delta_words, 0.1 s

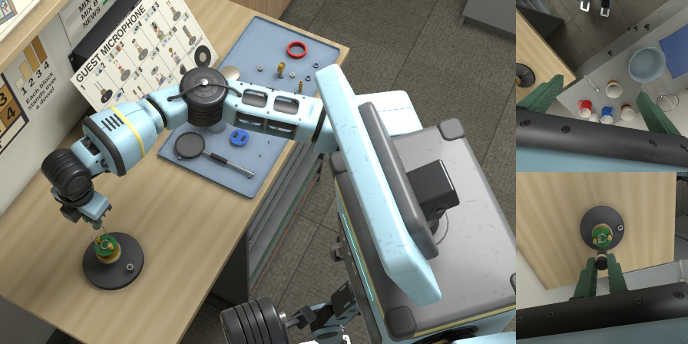R -352 1217 573, 0 100 1, 86 0 -51, 16. L -3 1010 221, 0 100 0, 24 0 -97, 110. Base. Camera 1464, 1 87 49, 100 -1 0

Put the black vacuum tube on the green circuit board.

R left 2 down 3 near 1 tipaway 0 close 16 L away 1 B500500500
